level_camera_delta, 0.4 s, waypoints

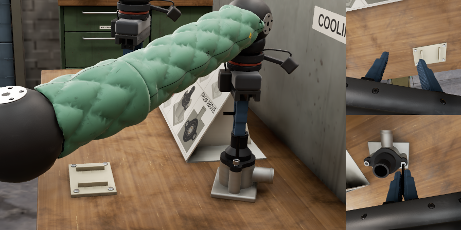R 142 394 1018, 0 100 0, 6 0 -100, 6. L -74 340 1186, 0 100 0, -20 0 -98, 56. Base. Camera 543, 1 34 94, 100 -4 0

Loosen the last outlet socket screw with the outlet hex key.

R500498500500601500494 L500501500 B500500500
